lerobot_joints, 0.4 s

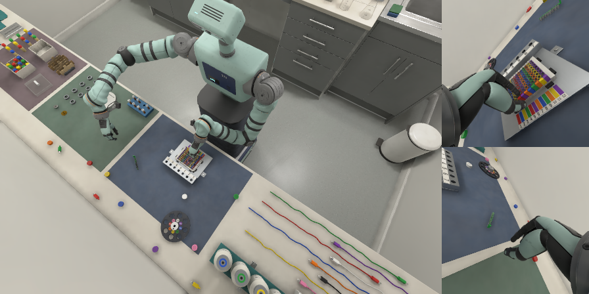R joints 65 66 -47 81 111 -69 10, 606 -289 123, -3 6 -100, 82 57 1, 8, tips 12 24 105, 13 53 105, 5 36 63. L joints 28 5 -31 125 44 -142 93, 426 69 38, 2 0 -100, -100 -8 -2, 7, tips 13 -25 104, 13 -53 106, 6 -37 62. Torso joints 239. Base. Camera 628 411 1012, -30 -24 -92, -59 81 -2
{"right_j1.pos": 64.7, "right_j2.pos": 66.5, "right_j3.pos": -47.1, "right_j4.pos": 81.4, "right_j5.pos": 110.5, "right_j6.pos": -69.0, "right_j7.pos": 9.5, "right_grip.pos": 10, "right_thumb_x.pos": 12.2, "right_thumb_y.pos": 24.4, "right_thumb_z.pos": 104.9, "right_index_x.pos": 13.2, "right_index_y.pos": 53.4, "right_index_z.pos": 105.0, "right_middle_x.pos": 4.8, "right_middle_y.pos": 36.4, "right_middle_z.pos": 62.6, "left_j1.pos": 27.8, "left_j2.pos": 5.3, "left_j3.pos": -30.8, "left_j4.pos": 124.9, "left_j5.pos": 43.7, "left_j6.pos": -142.0, "left_j7.pos": 93.4, "left_grip.pos": 9, "left_thumb_x.pos": 12.7, "left_thumb_y.pos": -25.1, "left_thumb_z.pos": 104.3, "left_index_x.pos": 12.7, "left_index_y.pos": -53.5, "left_index_z.pos": 105.5, "left_middle_x.pos": 5.7, "left_middle_y.pos": -36.7, "left_middle_z.pos": 62.4, "t1.pos": 238.6, "forward.pos": 0.0, "left.pos": 0.0, "turn_left.pos": 0.0}

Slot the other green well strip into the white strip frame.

{"right_j1.pos": 72.0, "right_j2.pos": 53.3, "right_j3.pos": -50.7, "right_j4.pos": 72.1, "right_j5.pos": 113.0, "right_j6.pos": -73.4, "right_j7.pos": -3.8, "right_grip.pos": 10, "right_thumb_x.pos": 12.2, "right_thumb_y.pos": 25.2, "right_thumb_z.pos": 105.0, "right_index_x.pos": 13.1, "right_index_y.pos": 53.1, "right_index_z.pos": 105.0, "right_middle_x.pos": 5.2, "right_middle_y.pos": 36.4, "right_middle_z.pos": 61.9, "left_j1.pos": 27.8, "left_j2.pos": 5.0, "left_j3.pos": -30.8, "left_j4.pos": 124.9, "left_j5.pos": 43.7, "left_j6.pos": -142.3, "left_j7.pos": 93.5, "left_grip.pos": 9, "left_thumb_x.pos": 12.6, "left_thumb_y.pos": -25.2, "left_thumb_z.pos": 104.3, "left_index_x.pos": 12.4, "left_index_y.pos": -53.3, "left_index_z.pos": 105.5, "left_middle_x.pos": 5.6, "left_middle_y.pos": -36.8, "left_middle_z.pos": 62.6, "t1.pos": 238.4, "forward.pos": -0.1, "left.pos": 0.1, "turn_left.pos": 0.0}
